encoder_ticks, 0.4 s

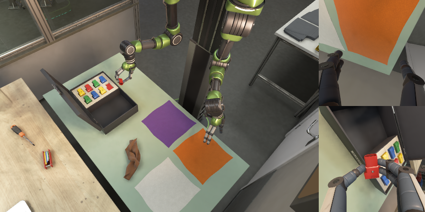R joints 9 -16 121 12 -104 13, 442 -251 999, 64 -6 -77, 70 -38 61, 26, tips 0 -23 145, 12 20 146, -12 22 147. L joints 33 -23 124 -28 -107 -33, 281 427 980, 33 34 -88, -94 6 -33, 126, tips 0 75 145, 12 -74 147, -12 -74 147. Torso joints 791. Base. Camera 898 581 2084, -39 -39 -83, -74 67 3
2156,1861,3427,2187,864,2193,26,0,-23,145,12,20,146,-12,22,147,2424,1782,3458,1734,834,1678,126,0,75,145,12,-74,147,-12,-74,147,791,0,0,2048

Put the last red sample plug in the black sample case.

2174,1869,3421,2229,864,2244,11,0,-13,142,12,13,144,-12,12,144,2424,1782,3458,1734,833,1678,126,0,75,145,12,-74,147,-12,-74,147,791,0,0,2048
